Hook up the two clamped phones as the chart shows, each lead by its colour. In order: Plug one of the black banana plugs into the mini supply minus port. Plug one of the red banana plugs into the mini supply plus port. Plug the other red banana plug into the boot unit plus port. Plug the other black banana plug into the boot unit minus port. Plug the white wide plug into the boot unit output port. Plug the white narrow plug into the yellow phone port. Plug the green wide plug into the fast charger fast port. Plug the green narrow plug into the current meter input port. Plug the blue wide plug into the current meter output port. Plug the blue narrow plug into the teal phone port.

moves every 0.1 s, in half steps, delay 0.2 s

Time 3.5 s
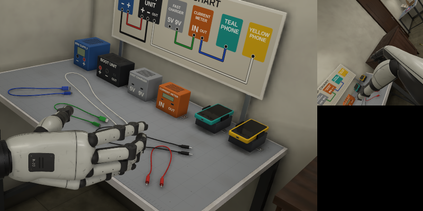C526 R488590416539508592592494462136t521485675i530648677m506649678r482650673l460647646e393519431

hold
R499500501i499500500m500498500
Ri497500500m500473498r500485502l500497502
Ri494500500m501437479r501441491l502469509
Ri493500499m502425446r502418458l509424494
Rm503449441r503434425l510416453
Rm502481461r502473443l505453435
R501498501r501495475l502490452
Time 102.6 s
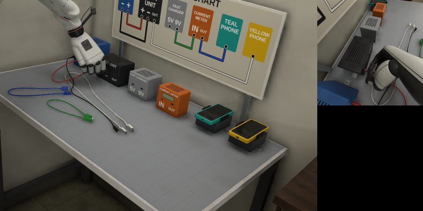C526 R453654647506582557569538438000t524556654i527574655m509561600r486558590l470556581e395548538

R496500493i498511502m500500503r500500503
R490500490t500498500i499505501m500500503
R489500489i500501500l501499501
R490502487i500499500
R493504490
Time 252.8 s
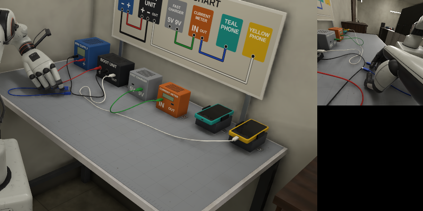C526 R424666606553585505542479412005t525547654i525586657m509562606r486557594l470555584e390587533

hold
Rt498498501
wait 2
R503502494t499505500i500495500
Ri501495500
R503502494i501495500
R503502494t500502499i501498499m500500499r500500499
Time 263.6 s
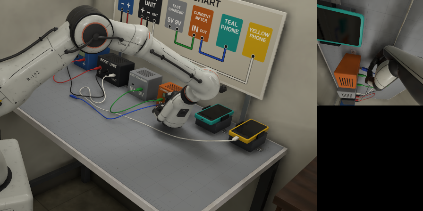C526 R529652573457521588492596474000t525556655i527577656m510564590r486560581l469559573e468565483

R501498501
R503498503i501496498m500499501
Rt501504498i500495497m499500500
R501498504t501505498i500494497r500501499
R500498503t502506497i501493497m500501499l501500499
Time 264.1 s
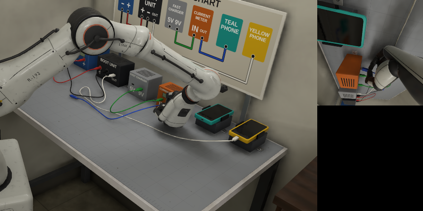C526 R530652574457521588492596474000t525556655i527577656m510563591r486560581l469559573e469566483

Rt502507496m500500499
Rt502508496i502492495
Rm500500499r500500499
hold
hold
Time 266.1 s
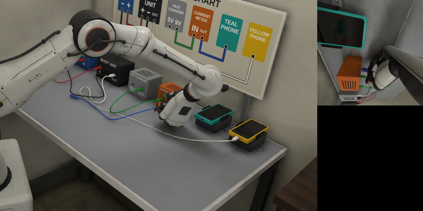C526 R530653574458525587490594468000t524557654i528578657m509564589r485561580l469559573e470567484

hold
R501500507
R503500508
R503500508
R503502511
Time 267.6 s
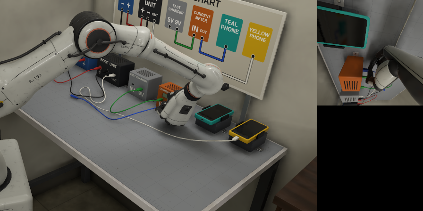C526 R531653576458526587491594467000t523557654i528578658m509564589r485561580l469559573e470568485

Ri500501500l500500501
Rt500498500i500502500l501500500
Rt500497500i500503500l501500500
Rt500497500i500503500
Rt500495501i499507500m500499506r500499502l501498503
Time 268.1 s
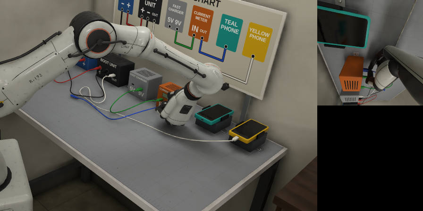C526 R531653576458527587491594467000t523555654i527580657m509564589r485561580l468559573e470568485

Rt501496501i499507500m500499508r501495505l501499505
Rt501497500i498506500m500500508r501497508l501499504
Rt501498500i498505500m500500508r500499505l501498507
Rm500499507r500500503l501498506
Rm500499505r500500503l501499505
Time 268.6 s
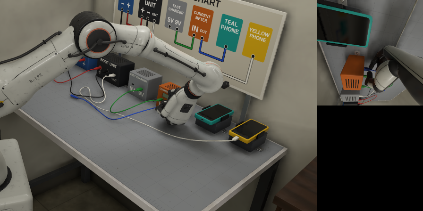C526 R531652577457527586492594467002t524550655i526584656m509563598r486557587l469557578e470569486

R497510494r500500503
R497508489m500500502r500500503
R499506482i499504501r500500503l500500501
R501504473
R501496465
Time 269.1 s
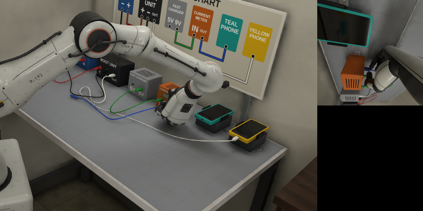C526 R531652577457527586493594467003t524549655i525585656m509562604r486557591l470555584e470568486

R498484462
R491470463i499502501
R486456463i500498500
R483458469i500497500
R487468479i500497499
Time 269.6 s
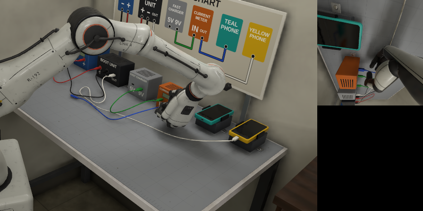C526 R531648568458525587491594468005t524549655i525588657m509562605r486557593l470555585e467562480

R493482487
R496492493
Ri500499500
hold
hold
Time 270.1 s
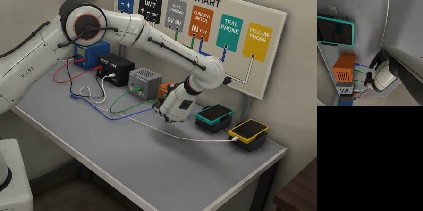C526 R528642564457525587491594468003t524549655i525585657m509562605r486557593l470555585e464558478

R479492504504488490500t500498500i500501500
R459488510510476479500
R452484514511474477500i500501500
R453484513511474477500
R453484513511474477500
R452486512511474477500
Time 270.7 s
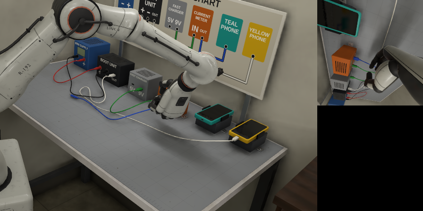C526 R520640566447526581509596475005t524547655i525586657m509562605r486557593l470555585e458553478

R453488513511474477500
R455488512510476479500
R453490513510476479500
R453492513511474477500
R452494512510474476500
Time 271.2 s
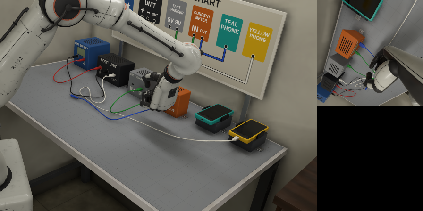C526 R507637569435531569534593490005t524547655i525586657m509562605r486557593l470555585e449547477

R452496512510474476500
R453496513511474477500
R455498512511476477500
R453496513511476477500
R452496512511474477500
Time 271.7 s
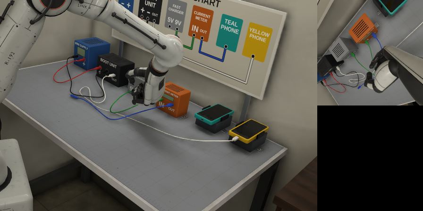C526 R493637573427540555554583511005t524547655i525586657m509562605r486557593l470555585e441542477

R453498513511474477500
R453498513511476477500
R452496512511474477500
R452498512511474477500
R453500513511476477500
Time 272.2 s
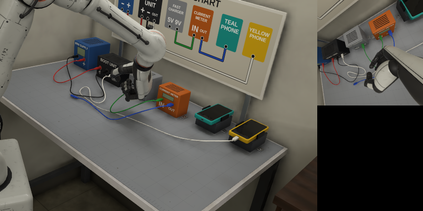C526 R481637576425552542566568534005t524547655i525586657m509562605r486557593l470555585e433539475

R453502513511476480500
R452504512511474480500
R452510512511474477500
R453514513513476476500
R453522513513476479500
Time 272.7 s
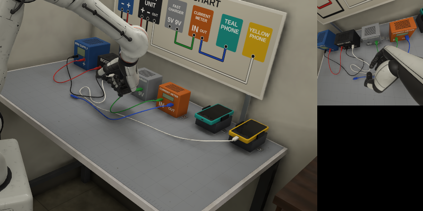C526 R468639580429564529567549556005t524547655i525586657m509562605r486557593l470555585e427537474

R451528513513474479500
R452534512511474477500
R455536512510476479500
R458538511511478480500
R463536509511482483500
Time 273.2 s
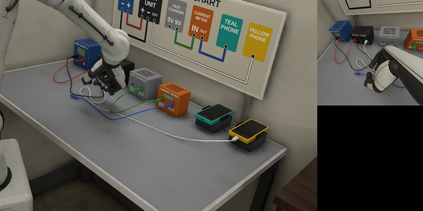C526 R455648584439577519558528576005t524547655i525586657m509562605r486557593l470555585e424536475

R470530504507486487500
R480520503506490491500
R487514501504494496500
R493506499503498497500
hold
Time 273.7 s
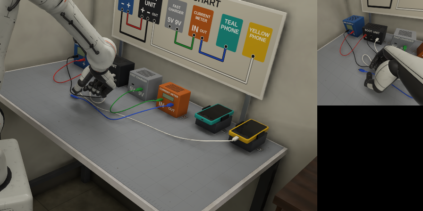C526 R448656586447583516549515586005t524547655i525586657m509562605r486557593l470555585e423537478

hold
hold
hold
R492512509499502501500
R483528517496502504500
R483532517496502504500
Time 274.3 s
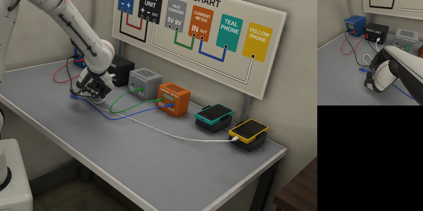C526 R447657587447583516549514586005t524547655i525586657m509562605r486557593l470555585e423537479

R489526511497502500500
R493522504
R493518501
R497512500
R496508499
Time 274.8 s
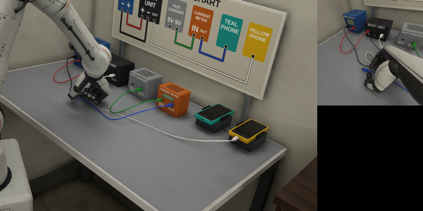C526 R444665590446583514550518585005t524547655i525586657m509562605r486557593l470555585e425540485

Ri499502501m499500501
Rr500500501
hold
R497506497i499503502r499501501
Rm500501500
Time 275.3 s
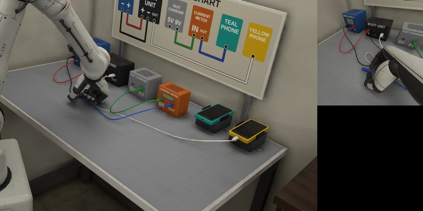C526 R444666591447583515551517585005t524547655i525585656m508562606r486557594l469555585e425540485

hold
Rt500503500i500499501
R497504497t500506500i500496501
R496502496
Rt500500499i500499500
Rt501503498i501495498m500500498r500500498l501500498
R496504496t500501500i500497500m500499500r501500500l501500500
